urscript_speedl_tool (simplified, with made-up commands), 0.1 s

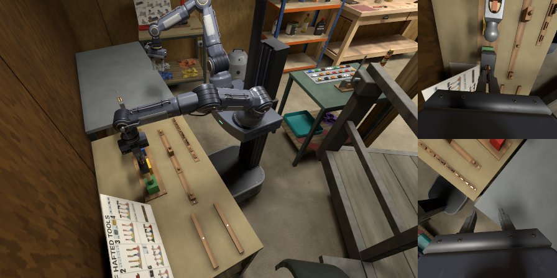R -327 666 1210, -6 98 -17, -95 0 31, 49. L -314 728 546, 1 100 0, 90 -1 44, 5. Base. Camera 1746, 0 74 67, 100 1 0

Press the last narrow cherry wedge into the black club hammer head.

right: speedl(in_tool([0.000, 0.000, 0.000, 0.00, 0.00, 0.00]), a=5)
right: rq_move(142)
left: speedl(in_tool([0.001, -0.002, 0.008, 0.00, 0.00, 0.00]), a=5)
left: rq_move(255)
set_base([0.000, 0.000, 0.00])
